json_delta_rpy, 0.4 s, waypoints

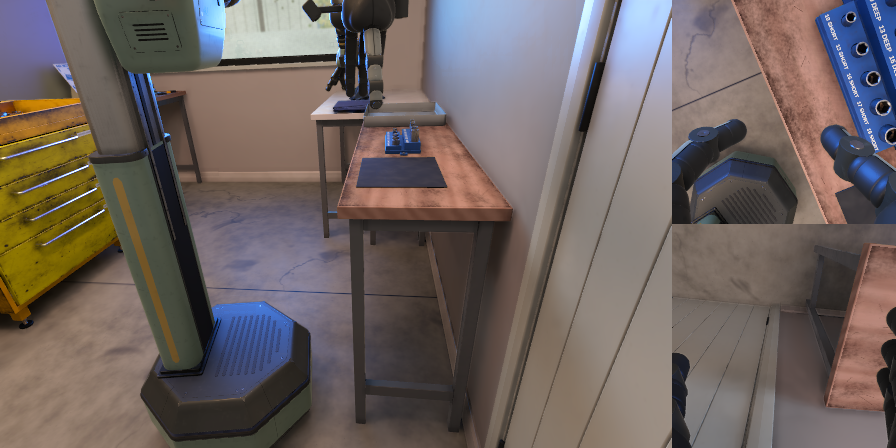R 435 -313 1063, 0 0 -100, 0 100 0, 126, tips 0 -75 145, 23 74 147, 0 74 147, -23 74 147. L 489 392 996, 20 27 -94, 80 -61 -1, 50, tips 0 35 145, 23 -102 129, 0 -33 147, -23 -102 129. Base. Camera 354 -914 1128, 3 90 -44, 100 -5 -5

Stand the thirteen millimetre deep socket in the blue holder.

{"done": true}
